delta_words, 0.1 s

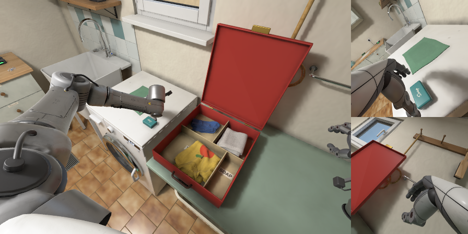R 557 465 343, 19 64 74, 16 -77 62, 39, tips 14 23 134, 25 78 135, 6 79 135, -11 79 131. L -152 666 674, 1 100 -1, 73 -1 -68, 99, tips 9 6 134, 25 -109 136, 6 -109 135, -12 -109 132. Base. Head 26 46. Camera 762, 0 72 69, 100 0 0

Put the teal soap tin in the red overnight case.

R right 0 tipaway 0 open 1t500500500 L left 5 down 6 away 5 ccw 4 close 1t500499500i500501500m500501500r500501500 B500500500
